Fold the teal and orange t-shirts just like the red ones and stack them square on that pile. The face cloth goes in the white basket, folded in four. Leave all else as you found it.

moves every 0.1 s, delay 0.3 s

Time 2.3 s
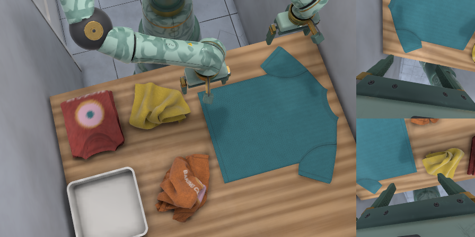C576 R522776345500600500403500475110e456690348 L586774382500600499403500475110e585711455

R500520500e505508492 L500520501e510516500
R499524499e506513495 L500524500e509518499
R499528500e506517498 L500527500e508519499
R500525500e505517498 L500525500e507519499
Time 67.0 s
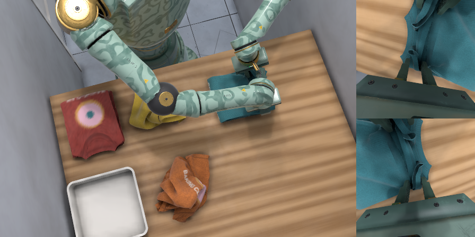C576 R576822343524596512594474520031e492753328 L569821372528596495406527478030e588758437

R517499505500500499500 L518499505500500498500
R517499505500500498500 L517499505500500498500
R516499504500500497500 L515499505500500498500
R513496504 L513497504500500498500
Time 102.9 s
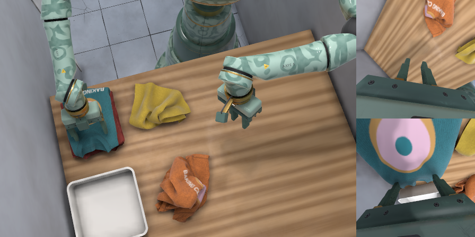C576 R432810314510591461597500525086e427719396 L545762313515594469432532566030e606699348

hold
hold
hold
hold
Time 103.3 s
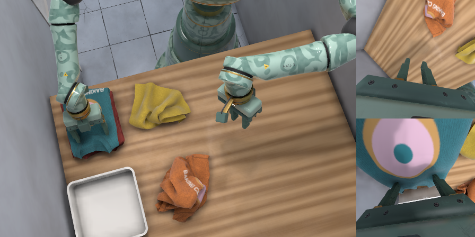C576 R432814314511591461597500525086e432721395 L545762313515594469432532566030e606699348

hold
R499500500
hold
hold
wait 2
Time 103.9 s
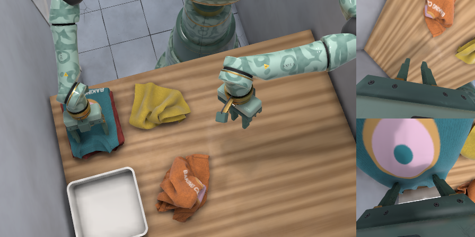C576 R432814314510591461597500525086e432721395 L545762313515594469432532566030e606699348

hold
hold
hold
R500501500
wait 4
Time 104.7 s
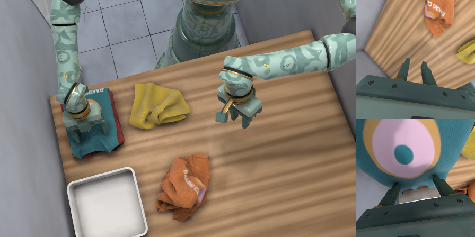C576 R432814314510591461597500525086e433721394 L545762313515594469432532566030e606699348

R500500500500500500507
hold
hold
hold
hold
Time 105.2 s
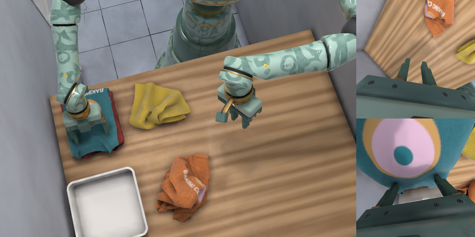C576 R432814314510591461597500525092e433721394 L545762313515594469432532566030e606699348

hold
R500501500
hold
hold
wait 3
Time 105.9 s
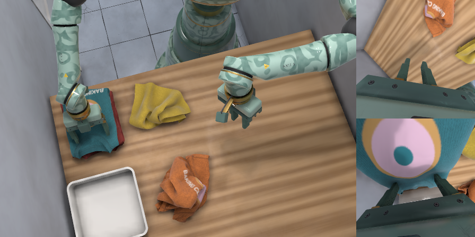C576 R432814314510591461597500525092e434722394 L545762313515594469432532566030e606699348

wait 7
R500501500
hold
hold
R500500501
hold
hold
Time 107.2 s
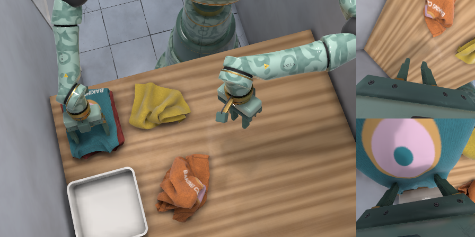C576 R432814314510591461597500525092e434722394 L545762313515594469432532566030e606699348

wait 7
R500501500
hold
R500500500
hold
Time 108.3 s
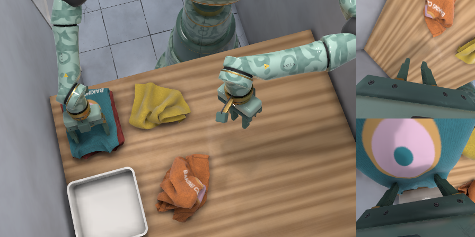C576 R432814314510591461597500525092e434722394 L545762313515594469432532566030e606699348

hold
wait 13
R500501500500500500506
hold
R501500501
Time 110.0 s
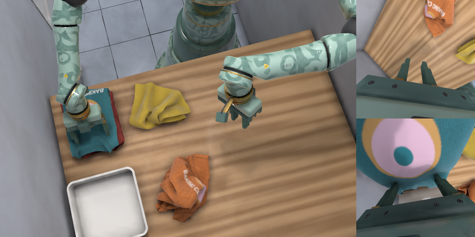C576 R432814314510591461597500525092e434722394 L545762313515594469432532566030e606699348

R500498502
R500498501500500500506
R500500500
hold
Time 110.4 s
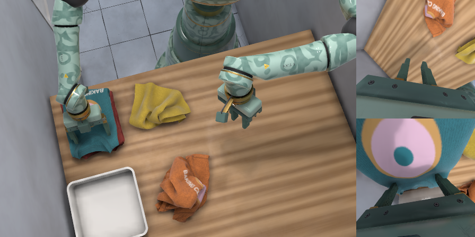C576 R432815314510591461597500525098e434722394 L545762313515594469432532566030e606699348

hold
R500500500500500500506
hold
hold
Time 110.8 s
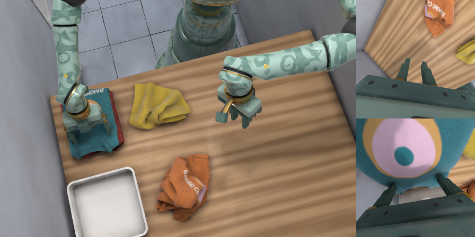C576 R432814314510591461597500525104e434722394 L545762313515594469432532566030e606699348

R500500501
hold
hold
hold
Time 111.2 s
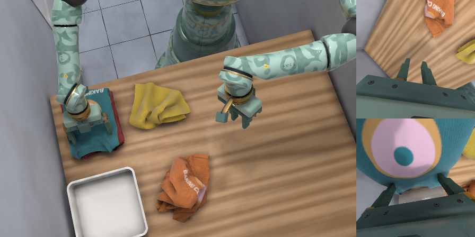C576 R432814314510591461597500525110e434722394 L545762313515594469432532566030e606699348

R500489503
R501477506502500500490
R505465508503501500490
R511458509504501500479
R518456507505502500500
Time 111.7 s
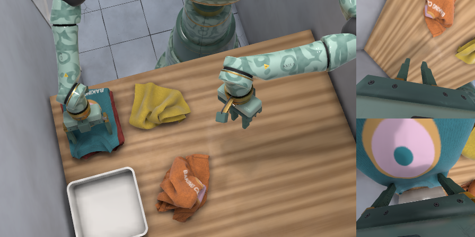C576 R432813314510591461597500525110e431721395 L545762313515594470432532566030e606699348

R526458505506503500465
R535461502506504500500
R540464501506504500490
R538472499505503500500
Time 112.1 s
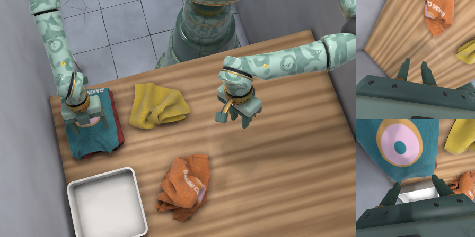C576 R434800317509593464597500524082e418711399 L545762313515594469432532566030e606699348

R532481498503502500500
R519490499502501500500
R507496500
hold
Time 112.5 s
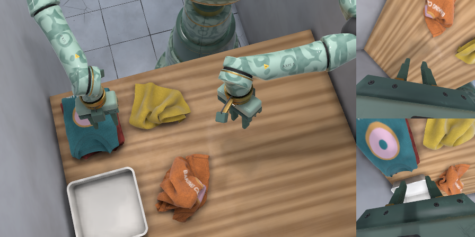C576 R450783317507596472598498518050e417703394 L545762313515594470432532566030e606699348

hold
B501498503
B502493514
B505486529
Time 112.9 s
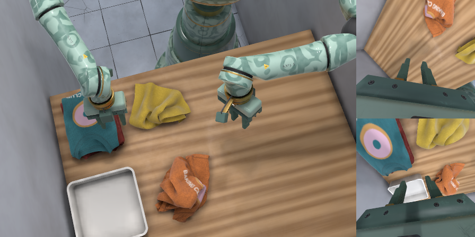C576 R455781317507596473598498517050e419703392 L545762313515594469432532566030e606699348

B508478544
B511471557
B512466566
B514463573
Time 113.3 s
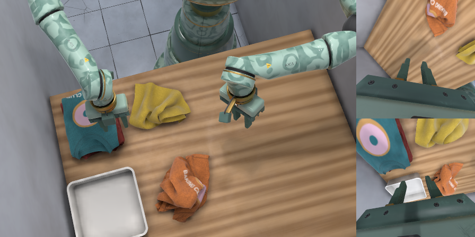C576 R457781314508596474598498521050e418703387 L548762313516594470430532564030e607699351

B515463575
B515463574
B513466567
B510471557
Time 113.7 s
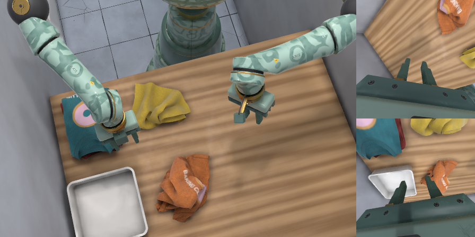C576 R465781302512596475593498536050e415703365 L554762315520594473421532552030e607699364

B508478545
B505485530
B503492515
hold
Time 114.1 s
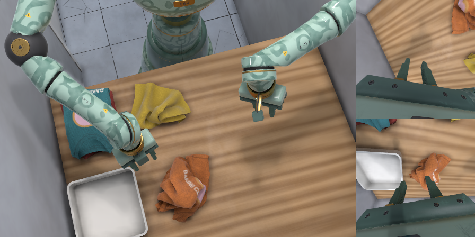C576 R480781287517596479583498556050e417703342 L564762320526594478411532533030e606699377

hold
hold
B500500500
R503500502500499499500
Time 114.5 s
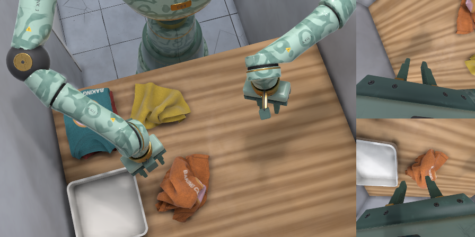C576 R484781284518596480580498560050e418703335 L566762322527594479410532528030e605699381

R509500504501497497500
R516499507502495494500
R523498509502494491500e504501499
R529496512502493488500e504500499
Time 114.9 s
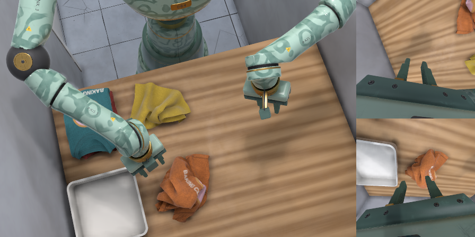C576 R485781285519596480580497561050e418703335 L566762322527594479410532528030e605699381

R535494514502491486500e506502499
R541491515502491483500e506504500
R546487515502491480500e508505500
R549481514501492477500e508505501
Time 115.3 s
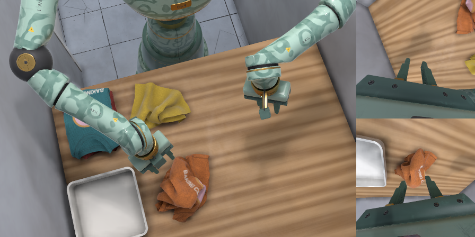C576 R492781287529594483575489566050e420703335 L566762322527594479410532528030e605699381

R550477512499493475500e508505501
R550473510497496474500e509506501
R547469504496500474500e508507502
R544465498495504474500e510508502
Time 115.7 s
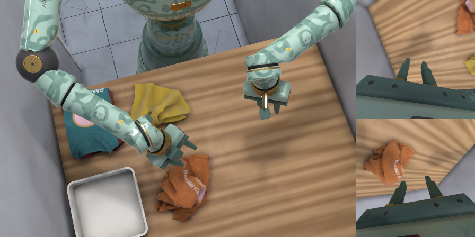C576 R512775293557582491558467575050e423705335 L567762322527594479410532528030e605699381

R539466491494507475500e511508502
R532468485494512477500e512508502
R524473479494516481500e512509503
R516478474494520486500
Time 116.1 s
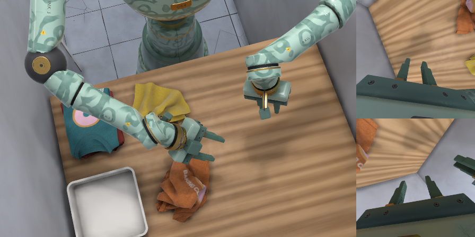C576 R530765295580560490544455578050e427707335 L567762322527594479410532528030e605699381

R507487471495523491500e512509504
R500496472497524496500e512510505
R492508474499524502500e512509505
R487518479501524507500e512508504
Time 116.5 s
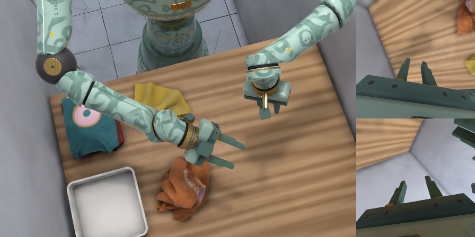C576 R543752286589531466545449573050e433710335 L567762322527594479410532528030e605699381

R483526485504522511500e512507504
R481533493507520515500e512507504
R479535501509516518500e512506504
R479537509511512521500e511506504
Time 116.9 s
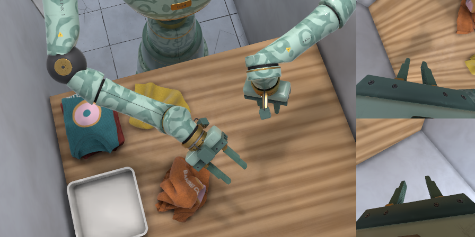C576 R540754276573530438567451555050e438713337 L567762322527594479410532528030e605699381

R479537515512509521500e511504504
R481536521513506521500e511504504
R482532525513504520500e510504504
R485527527513501518500e509504503
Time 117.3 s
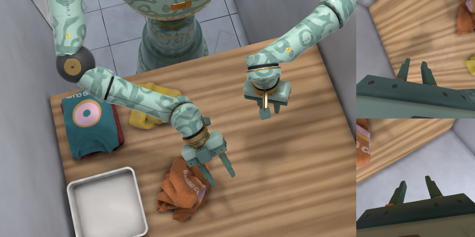C576 R532768275547553430588465532050e442715339 L567762322527594479410532528030e605699381

R487523526513499516500e508503502
R490518524512498514500e507502502
R492514521510498511500
R493510517508498509500
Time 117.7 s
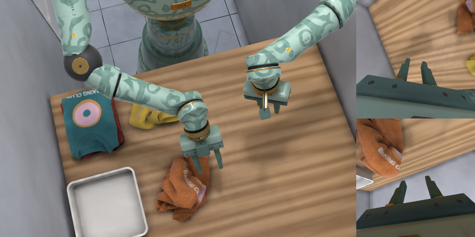C576 R525781285526575439596485522050e446717340 L567762322527594479410532528030e605699381

R495507513506498506500
R498503507503499503500
R499501503
hold
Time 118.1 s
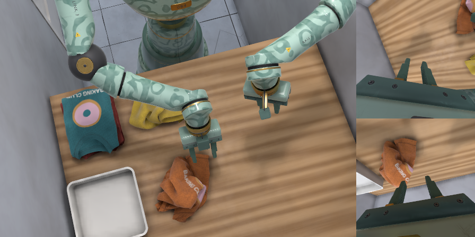C576 R522788293514587452597498524050e448718341 L567762322527594479410532528030e605699381

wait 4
R501499500
hold
hold
hold
